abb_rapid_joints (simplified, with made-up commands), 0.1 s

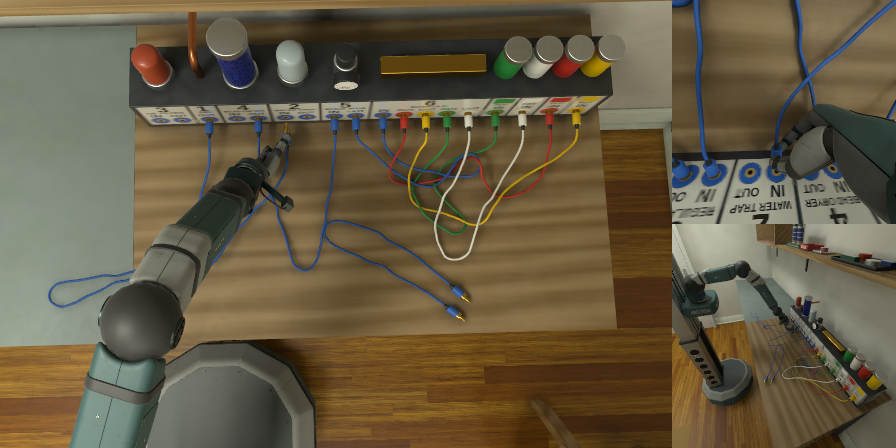R joints 19 68 82 -9 -153, 720 -253 47, 78 -55 -28, -5 40 -92, 3, tips 15 35 124, 16 60 125, 7 45 62. Torso joints 784. Base. Camera 385 -340 1276, 13 -1 -99, -3 -100 1
MoveAbsJ [18.6,67.8,81.7,-8.6,-153.0], v10, fine, tool0;
g_MoveTo 3.3;
Set_thumb [15.0,34.5,123.8];
Set_index [15.5,60.2,125.2];
Set_middle [6.7,45.5,61.9];
Set_torso [784.0];
Set_base [0.0,0.0,0.0];

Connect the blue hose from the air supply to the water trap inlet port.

MoveAbsJ [18.4,68.8,79.6,-7.6,-152.8], v100, fine, tool0;
g_MoveTo 0.0;
Set_thumb [15.5,43.5,120.9];
Set_index [17.0,51.9,122.4];
Set_middle [6.7,45.5,61.8];
Set_base [0.1,0.0,0.0];
